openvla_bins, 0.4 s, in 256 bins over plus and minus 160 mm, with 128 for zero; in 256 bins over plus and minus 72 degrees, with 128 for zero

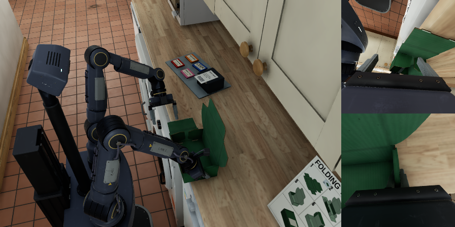R 157 266 1354, 58 50 64, 20 67 -71, 9. L -25 31 1535, 21 98 2, 92 -21 33, 108. Base. Camera 1164, -5 -72 -69

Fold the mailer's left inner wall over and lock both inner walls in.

128 128 128 128 128 128 13 96 133 177 112 121 123 250 128 128 128
